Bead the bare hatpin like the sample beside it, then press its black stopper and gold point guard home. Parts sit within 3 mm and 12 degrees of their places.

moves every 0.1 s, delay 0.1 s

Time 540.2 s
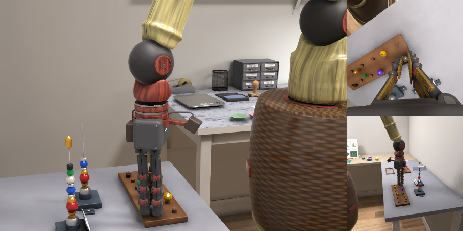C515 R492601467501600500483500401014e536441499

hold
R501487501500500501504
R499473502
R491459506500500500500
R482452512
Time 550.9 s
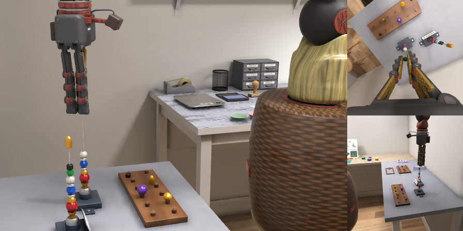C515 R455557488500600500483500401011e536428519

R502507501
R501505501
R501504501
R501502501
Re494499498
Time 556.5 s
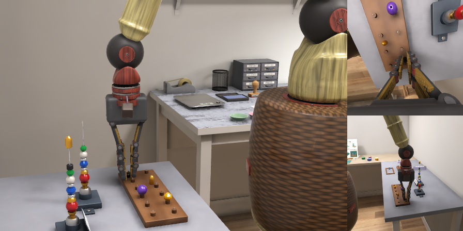C515 R476603516500600500401500484010e524441526

R501474500500499500500
R497460495500492500500
R493451490500484500500
R488447484500475500500
R484447480500468499500
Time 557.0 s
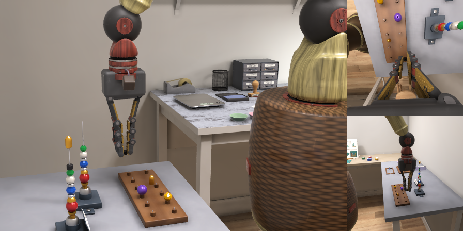C515 R473585513499600500405499468010e533432527

R482447478500465499500
R481448477500465499500
R479453474499463499500
R478461471499462499500
R477476470500466500500
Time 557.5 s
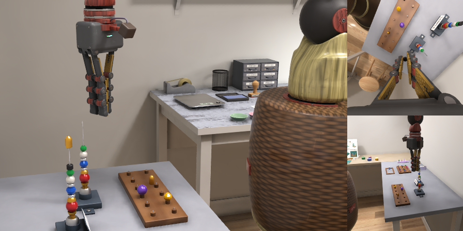C515 R463558499500600500446500416010e541423524

R479490472500471500500
R485499480499479500500
R490502488499488501500
R497501495499495501500
hold
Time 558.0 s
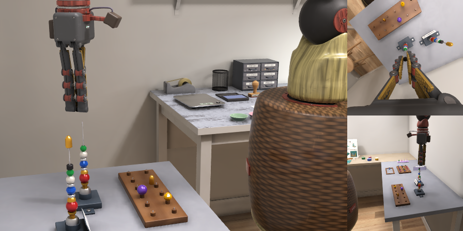C515 R454555488500600500483500401010e536426519

hold
R501499501500500500500
R501500501
R503503502
R506506502
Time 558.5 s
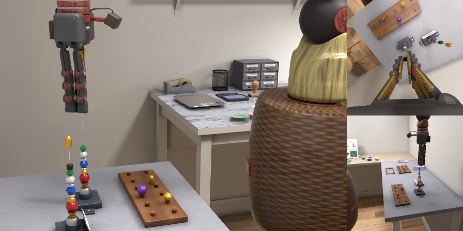C515 R454556488500600500484500401010e536427518

R506507502
R504507501
R502506501
R501505501
R501502501
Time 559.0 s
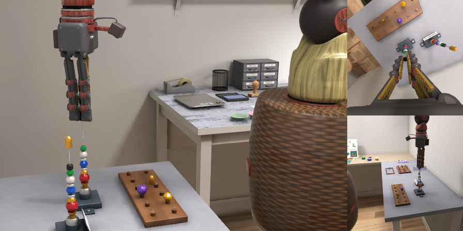C515 R456560488500600500483500401010e535428518

R501500501
hold
hold
R501507502
R501517502
R501523501
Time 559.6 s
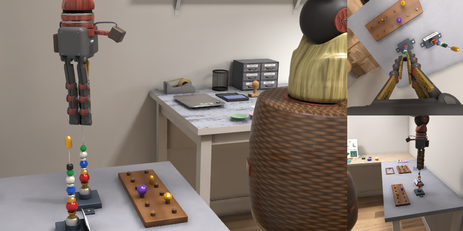C515 R456563488500600500483500401010e534429518

R501522501
R502517501
R502511502
R503507502
R503506502
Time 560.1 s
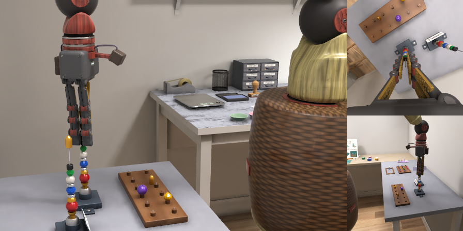C515 R456573488500600500483500401009e530433516

R504509502
R504511502
R504511502
hold
hold
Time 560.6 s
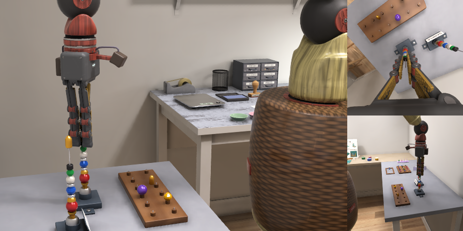C515 R456574488499600500483499401009e529434516

hold
R504505502
R503502502
R502498502
R501496501
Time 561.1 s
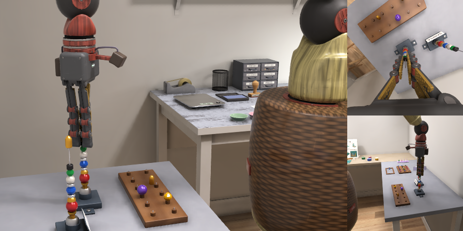C515 R455574488500600500483500401009e529434516

R501495501
hold
hold
R502498501
hold
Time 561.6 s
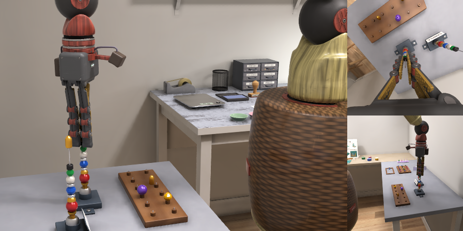C515 R455574488500600500483500401009e529434516

hold
hold
R501498501500500500500
hold
hold
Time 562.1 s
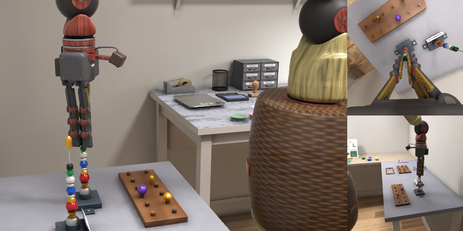C515 R455574488500600500483500401009e529434516

hold
R501498501500500500510
hold
hold
hold
hold
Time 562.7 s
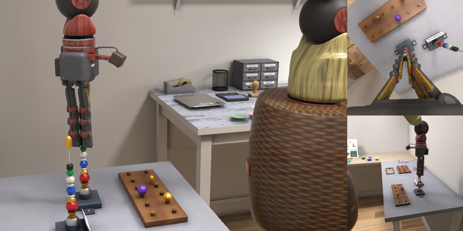C515 R455574488500600500483500401010e529434516

hold
hold
hold
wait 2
R512497499
R525496498500501500500
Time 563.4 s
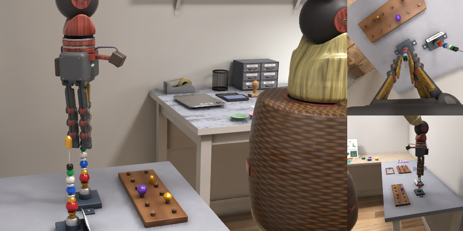C515 R456574488500600500483500401019e529434516

R540499499500505500500
R549504503500512500500
R548514515500526500500
R540522526500538500500
R531526532500543499500
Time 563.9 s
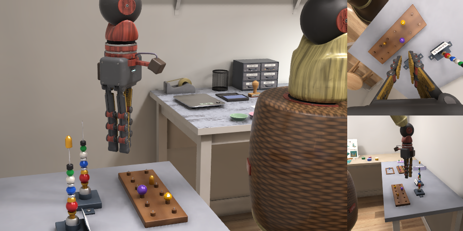C515 R478578491499600500456500410019e540428517

R525525532500543499500
R522523528500538500500
R518520522500530500500
R512515514500519500500
R506512508500510500500
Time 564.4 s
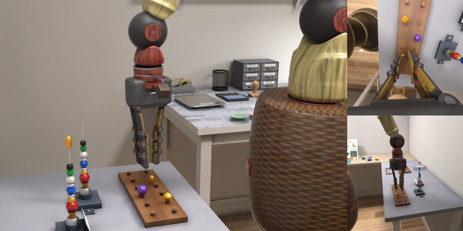C515 R489591505500600500409500458019e539430522

R503506503
hold
R501498501
R501498501500500500500
R501500501
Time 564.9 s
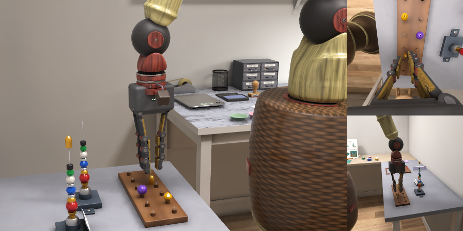C515 R490594506500600500407500463019e537432522

R501507501500501500500
R501514501500502500500
R501517501
R501514501
R502507501
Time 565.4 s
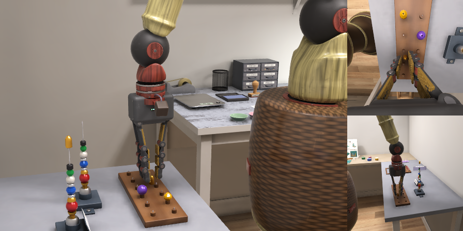C515 R490600506501600500407501464019e533436521

hold
hold
R501498501500500501481
hold
R500499501500500500500
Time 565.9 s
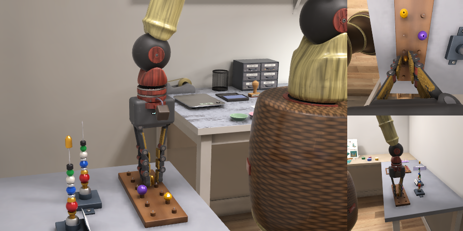C515 R490602507500600500407500465019e532437520

hold
R501498501
hold
hold
hold
